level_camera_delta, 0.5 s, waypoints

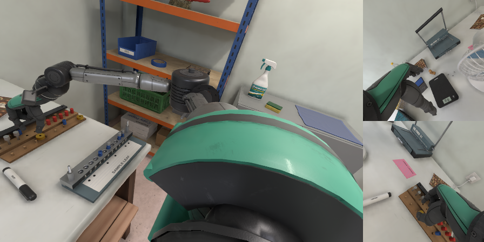R -382 395 411, -4 100 -1, -100 -4 -3, 15, tips 15 26 125, 15 68 126, 6 43 74, -10 40 66, -21 39 60. L -472 95 -188, 0 100 0, 95 0 -32, 96, tips 15 12 123, 21 -106 124, 4 -106 125, -13 -107 122, -28 -104 102. Base. Head -72 30. Camera 1228, 12 55 83, 98 -21 0

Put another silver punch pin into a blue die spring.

R445512506501500501500t500501500i500500500m500500500l500500500 L500500500500500500500 B500500500 E500500
